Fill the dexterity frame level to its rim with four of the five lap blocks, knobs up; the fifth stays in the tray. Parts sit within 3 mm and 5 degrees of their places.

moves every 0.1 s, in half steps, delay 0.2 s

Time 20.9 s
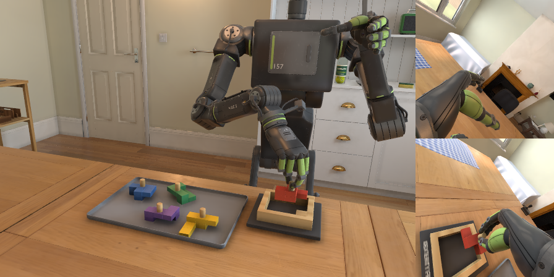C517 R555586437505600500542498409007t515535624i523556625m506559625r490543556l478542551e501562519 L576496436414517451451502587096t515512623i521394624m504394625r487393622l472396602e633560485

R500520504t500506498i500499499m500495498r500500501
R500518504t500505499m500496498l501499501
R500516502t500504499r500499502
R500510498l501499501
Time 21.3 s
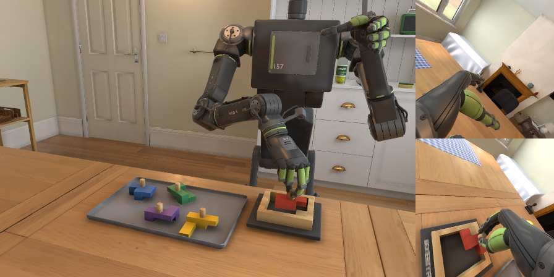C517 R555592437505600501542499409007t514536624i524556625m506559626r490543557l478542552e502563520 L576496436414517451451502587096t515512623i521394624m504394625r487393622l472396602e633560485

R502502496t500505498
hold
R502498500500500502500t501506498
Rt501507498i499498500m499495498
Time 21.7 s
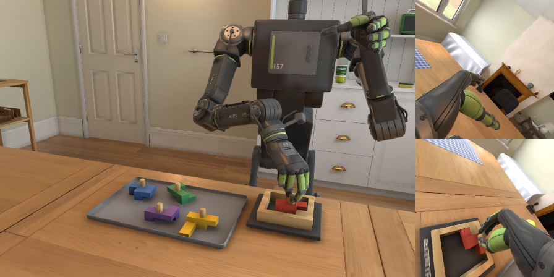C517 R555594436505600501542499409007t514535624i524556625m506559626r490542558l479541553e503564520 L576496436414517451451502587096t515512623i521394624m504394625r487393622l472396602e633560485

R500502500t501508498r500501499l500501499
R500506500r500501498
R500508502m500495498l500501498
R500508504496500498500t500507498i500497499
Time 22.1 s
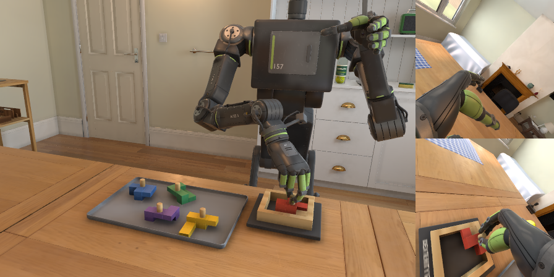C517 R555595436504600501542499409007t515536624i524556625m506559625r490542558l478541553e503563520 L576496436414517451451502587096t515512623i521394624m504394625r487393622l472396602e633560485

R498510506492500496500t500506498
R496510508490500494500i500498499
R496510508490500494500m500496498l501500501
R498506504r500500501
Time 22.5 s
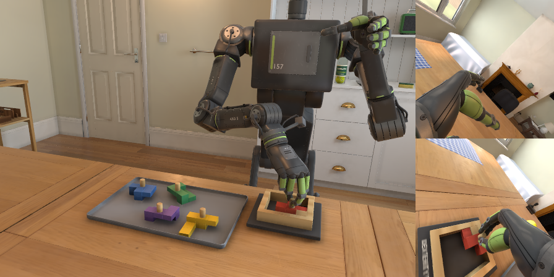C517 R556597436505600498542496409007t515536624i524556625m506559625r490543557l478542551e503565522 L576496436414517451451502587096t515512623i521394624m504394625r487393622l472396602e633560485

R500504502498500500500
R502504498508500504500
R504506496514500505500t500507498i499498499m500495498
R502502496512500505500t500508498r500500499
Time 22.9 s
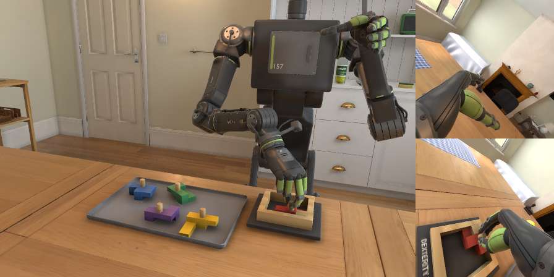C517 R555599437507600494542491410007t515535624i524556625m506559625r490543557l479542552e502567525 L576496436414517451451502587096t515512623i521394624m504394625r487393622l472396602e633560485

R500500500t500507498l500500499
Rt500509497i499497499m500495498
Rt500508498i499498500
Rt500507499m500496499
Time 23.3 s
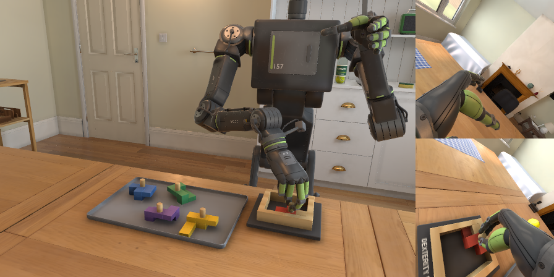C517 R555600436504600502542500409007t515535624i524556625m506559625r490543557l479542552e504564521 L576496436414517451451502587096t515512623i521394624m504394625r487393622l472396602e633560485

Rt500502500i500499500m500499500
Rt500499500i500501500m500501500
Rt500497500i500504500m500503500
Rt500495500i500506500m500505500
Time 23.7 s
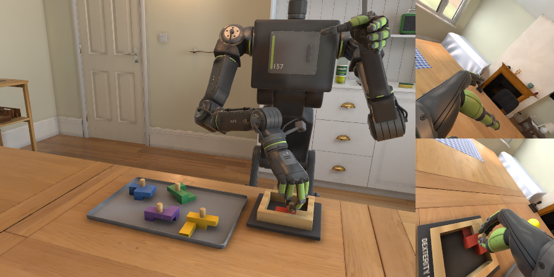C517 R555600436504600502542500409007t515535625i523556625m506559625r490542557l478542551e504564521 L576496436414517451451502587096t515512623i521394624m504394625r487393622l472396602e633560485

Rt500494500i500508500m500506500r500499502l501498502
Rt500496500m500504500r500498506l500498505
Rr500500505l500499504
Rr500499503l500499503
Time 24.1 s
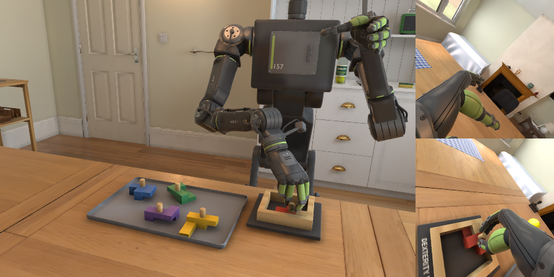C517 R555601436504600502542500409018t515530625i523561625m506564625r490542557l479541551e504565521 L576496436414517451451502587096t515512623i521394624m504394625r487393622l472396602e633560485

R500490502r500500502l500500502
R500480502
R498466502498500500500r500500502l500500502
R496454502496500500500t500498500i500503500m500503500r500500502l501499502
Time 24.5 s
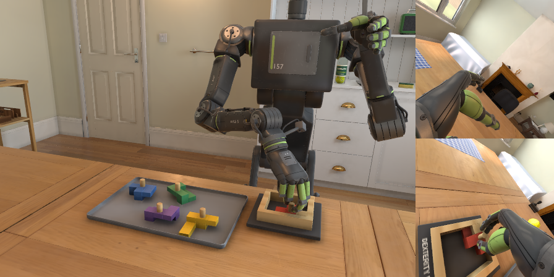C517 R555600436504600502542500409022t515528625i523565625m506565625r490541562l478539556e504564521 L576496436414517451451502587096t515512623i521394624m504394625r487393622l472396602e633560485

R490448500492498500500l501500502
R484450501486496501500r500500502
R474460501478494501500
R466470502472492501500r500499501
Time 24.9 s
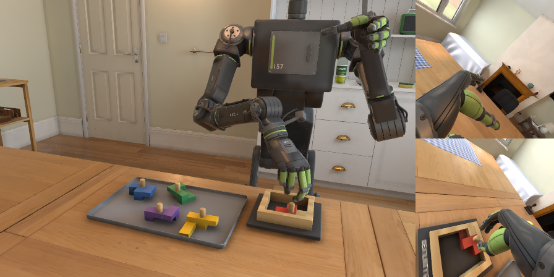C517 R555591436504600498543497410026t515527625i523567625m506568625r490541565l479539559e502563520 L576496436414517451451502587096t515512623i521394624m504394625r487393622l472396602e633560485

R462474502468490501500
R460478502466488502500
R460480502464488502500
R460482502464490502500
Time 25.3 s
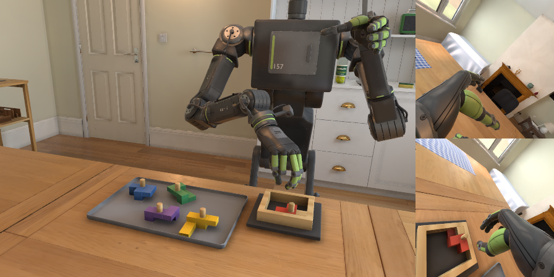C517 R548584435503598479548480414027t515526625i523568625m506568625r490540566l479539559e494564526 L576496436414517451451502587096t515512623i521394624m504394625r487393622l472396602e633560485

R460480500464490502500
R456480498464488504500
R450484498468488505500
R444488497474486509500
